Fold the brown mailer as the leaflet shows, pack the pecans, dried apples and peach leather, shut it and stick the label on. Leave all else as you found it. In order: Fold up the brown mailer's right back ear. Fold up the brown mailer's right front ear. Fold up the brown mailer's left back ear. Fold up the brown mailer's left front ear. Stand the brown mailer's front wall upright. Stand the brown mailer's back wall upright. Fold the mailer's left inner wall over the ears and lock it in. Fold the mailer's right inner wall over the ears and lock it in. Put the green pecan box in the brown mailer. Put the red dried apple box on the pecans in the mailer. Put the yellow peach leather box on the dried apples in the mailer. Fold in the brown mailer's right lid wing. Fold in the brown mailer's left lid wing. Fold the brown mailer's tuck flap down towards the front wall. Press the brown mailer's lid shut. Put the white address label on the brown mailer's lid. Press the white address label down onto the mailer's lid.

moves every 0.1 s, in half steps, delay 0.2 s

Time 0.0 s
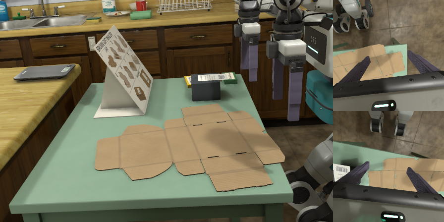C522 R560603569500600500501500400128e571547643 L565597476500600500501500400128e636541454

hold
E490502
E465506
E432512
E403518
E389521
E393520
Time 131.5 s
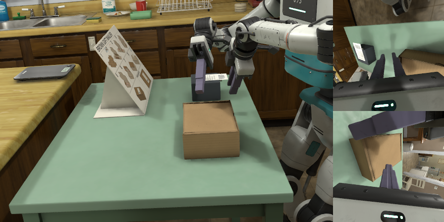C522 R513606545486564424475424441000e550591660 L544611563488580558505559419024e585553456

R448498485532486505500 L504504600536496499500
R472500479532486505500 L504504602536494501500e481562540
R491500476532488505500 L504506598536494501500
R503498474532488505500 L506510582536496501500
R506498476530488505500 L507514560536496501500
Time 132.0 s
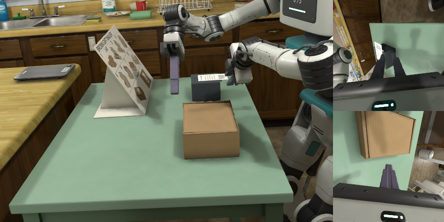C522 R496605541494583445488445418000e536575639 L546612591485556581508583444024e579569465

R506500484518494502500 L507518536532496501500
L511516524528498501500e492498510
L508516516524498499500e454436517
L498524502526494501500e449436525
L502528494530494501500e473482525
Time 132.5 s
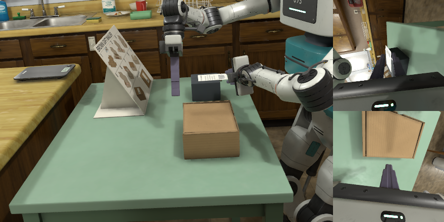C522 R497605536495593463496463407000e533565625 L548616606483528594510596473024e580582472

L506518496520498498500e494510516
L504504500508500498500e500506504
hold
hold
hold
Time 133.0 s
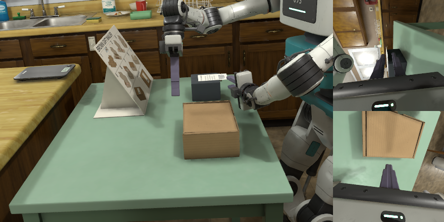C522 R497605536495593462496462407000e533565625 L549620606480510598511599492024e573576477

hold
L500498500
hold
L500498500
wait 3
L496502520
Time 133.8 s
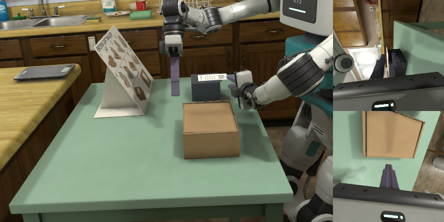C522 R497605536495593462496462408000e533565625 L549620606480510598511599492024e573575476

L491504540
L491504546
L491504542
L493502526
L498500508
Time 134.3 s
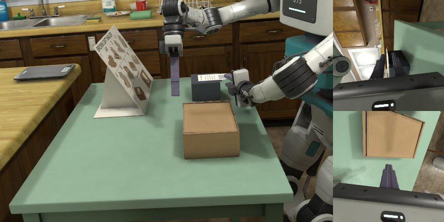C522 R497605536495593462496462407000e533565625 L547620614481510598511599492024e572579482

hold
L500500498500498500476
hold
hold
hold
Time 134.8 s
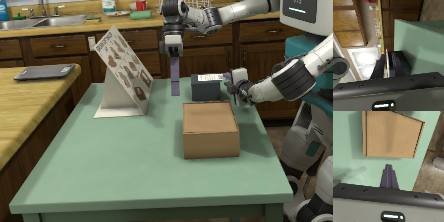C522 R497605536495593462496462408000e533565625 L547621616480510597511599492024e572581484

hold
hold
hold
L504502500
L506490500496502498500
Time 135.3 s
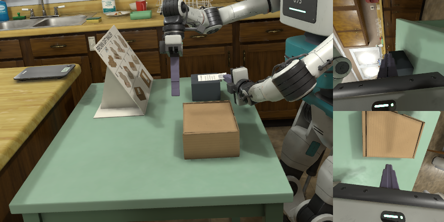C522 R497605536495593462496462407000e533565625 L547619616479508598510599494000e572581484

L508474500
L512460500e510500482
L510442498e510496478
L510430500e496474482
L512434500e480448492
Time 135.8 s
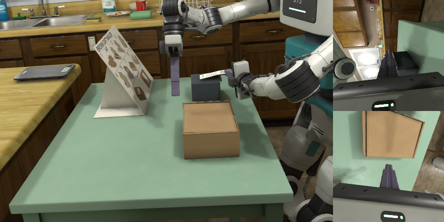C522 R497605536495593462496462408000e533565625 L548613616480510597511599492000e573581481

L510448502e476440499
L506472502e486464502
Le496490500
Le500502500
Le502504498
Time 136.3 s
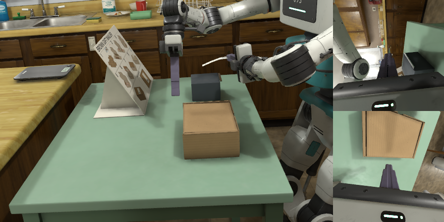C522 R497605536495593462496462408000e533565625 L551599616480510598511599492000e570570479

Le502504498
hold
L498500496
L495494474500500498500e521510472
L493490452500500496500e547534447
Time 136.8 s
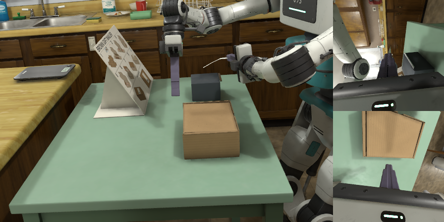C522 R497605536495593462496462408000e533565625 L550599616480510598511599492000e570571479

L489490442500500496500e581580442
L487494438500500496500e601604452
L485496436500500496500e597586466
L484498424500498494500e587556468
L482496410502500494500e579530464
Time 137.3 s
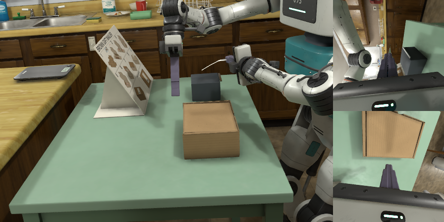C522 R497605536495593462496462408000e533565625 L547598602480511597514599492000e585585467

L480496402502500494500e571510461
L478496400500500494500e559498465
L478498402500500492500e551492469
L476498401502500492500e543486471
L478498402502500492500
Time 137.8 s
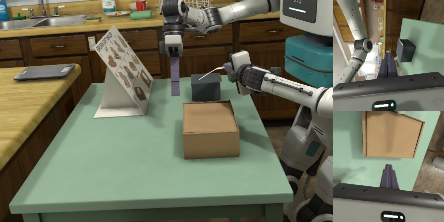C522 R497605536495593462496462408000e533565625 L542597576481513597520598491000e606591457

L478498400500500494500
L478498400500500494500
L478498402500500492500
L478500402500500492500
L478500402500500492500
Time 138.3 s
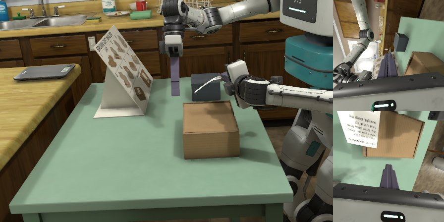C522 R497605536495593462496462408000e533565625 L537597548482513597527596492000e616587450

L480510416500500494500e500484492
L485524434500500496500
L493540462
L498552486
L504554498
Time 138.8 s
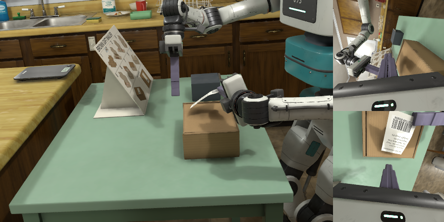C522 R497605536495593462496462408000e533565625 L532600525482514597532594492000e618583448

L510548500
L510540502
L506532500
L502520500
hold
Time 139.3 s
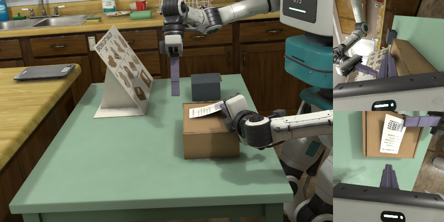C522 R497605536495593462496462407000e533565625 L534613525482514597532594493000e618588450

hold
hold
R520510490
R540524479
R557534469500498500500
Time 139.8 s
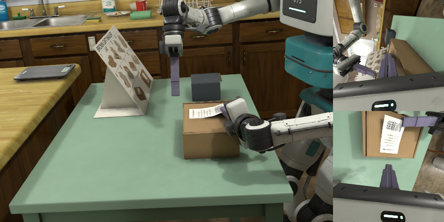C522 R498605536495593462496462408000e533565625 L534614525482514597533594492000e618589451

R565538465
R551542473
R530542485 L502500500500500500512
R514532494e508524496 L502498500
R506522498 L502494500
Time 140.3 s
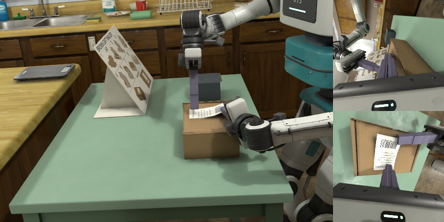C522 R512615529495593462497462407000e535572624 L534614525482514597533594492000e618589451

R502514500
L502498500
L502498498
L500498492
L502498476
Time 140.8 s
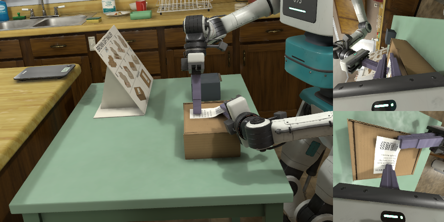C522 R513618528495592462497462408000e536575624 L534613525482514597532594492012e619588450

L507498456498500500500
L509496438496500500500e510476484
R500512500 L512492426496502500500e508472482
R500500500 L514480418496502500500
R506490500 L512466414496502500540
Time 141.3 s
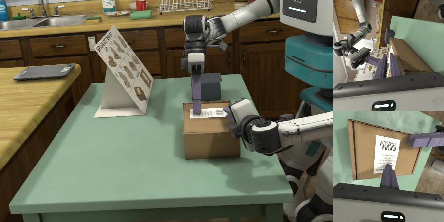C522 R513618528495592462497462408000e536575624 L536612514482516597532594490012e621585448

R532484501 L512454418496502500540
R552484499 L512450428496502500540
R542502499 L509458446498502500540
R520516500 L507472466500500500540
R506522500 L502484484500500500531
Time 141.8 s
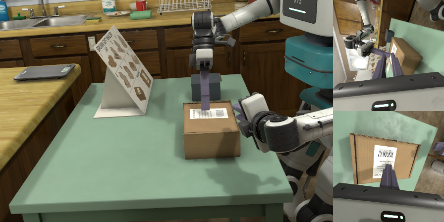C522 R520615528495592462497462408000e536575624 L539602492484520597532594486029e623577444

R502520500
R500514500
R500510500
R500500500
R506486500
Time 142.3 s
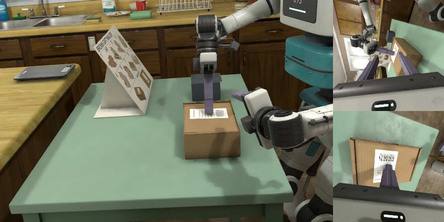C522 R522618528495592462497462408000e537577625 L540599489484520597532594486070e623575443

R534482499 L500500500
R556486497
R546502499
R520514498
R506522500
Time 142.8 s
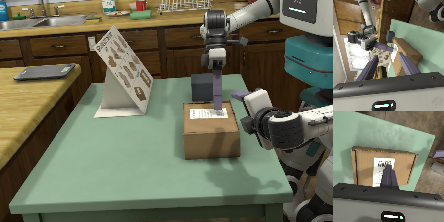C522 R530615528495592462497462408000e536576624 L540599489484520597532594486070e623575443

R502524500
R500516500
hold
hold
hold
hold
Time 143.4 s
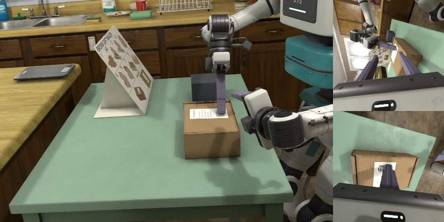C522 R531618528495592462497462408000e537578625 L540599489484520597532594486070e623575443

L498502498
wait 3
R500492502e502500494
R502470508502498500540
R503448528500498500540
R505440552500500500540
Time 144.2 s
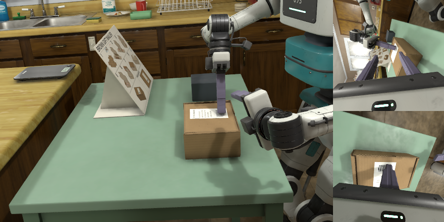C522 R531618528496593462497462407000e537578625 L540599489484520597532594486070e622575443

R507438564500500500540
R509440566500500500540
R511442568502500498540
R509442566502500498531
R507448558
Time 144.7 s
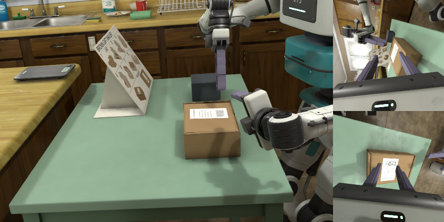C522 R533602541495592462497462408059e535572635 L540599489484520597532594486070e622575443

R507460548e497468542
R503478526e495468530
R500494508e498486510
R500500500
hold
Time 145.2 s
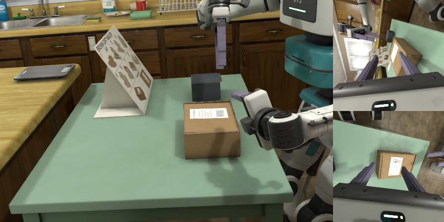C522 R535590555495593463497462407090e534564646 L540599489484520597532594486070e622575443

hold
hold
hold
hold
hold
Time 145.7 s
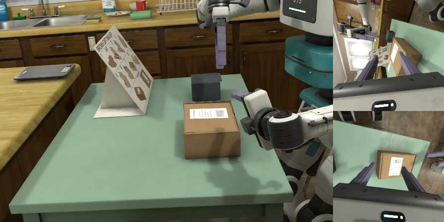C522 R535590555496593463497463407090e534564646 L540599489484520597532594486070e622575443

hold
hold
hold
hold
hold
